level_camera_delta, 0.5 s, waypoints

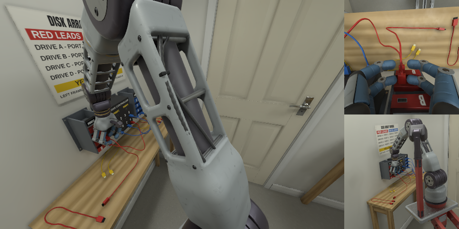R -299 411 447, -7 100 3, -35 1 -94, 21, tips 19 -18 130, 18 18 130, -18 18 131, -18 -18 131. Base. Camera 1414, 0 51 86, 100 0 0

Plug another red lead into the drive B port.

R502491499500500500499t500501500i500500500m500500500r500500500 B500500500
